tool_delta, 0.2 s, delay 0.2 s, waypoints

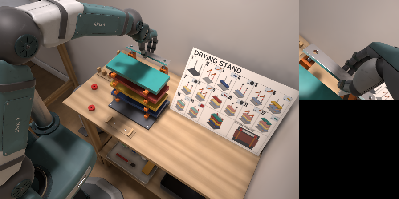R -4 600 701, 2 100 0, 55 -1 83, 20, tips 16 29 124, 24 63 125, 7 63 125. Base. Camera 874, 0 79 61, 100 -1 0

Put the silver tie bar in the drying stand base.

R500500510500500500485t502519494i499490497m499491496 B501500500
